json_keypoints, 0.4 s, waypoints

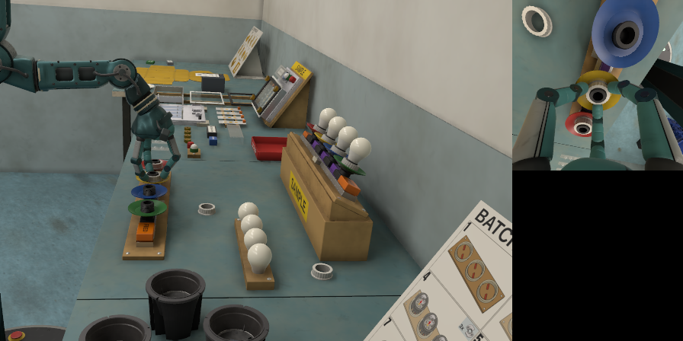R 369 75 874, 0 0 -100, -100 0 0, 35, tips 0 -25 153, 23 13 153, -23 13 153. Base. Camera 643 -1067 1318, -2 94 -34, 100 5 7
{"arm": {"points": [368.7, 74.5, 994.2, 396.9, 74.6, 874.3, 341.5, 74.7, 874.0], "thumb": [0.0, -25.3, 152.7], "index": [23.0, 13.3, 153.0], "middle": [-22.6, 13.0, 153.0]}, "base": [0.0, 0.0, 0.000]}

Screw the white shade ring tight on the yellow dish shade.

{"arm": {"points": [368.8, 74.5, 992.2, 388.1, 74.4, 872.3, 350.3, 74.8, 872.2], "thumb": [0.0, -8.4, 143.7], "index": [-0.5, -0.5, 139.1], "middle": [0.5, 0.0, 139.0]}}
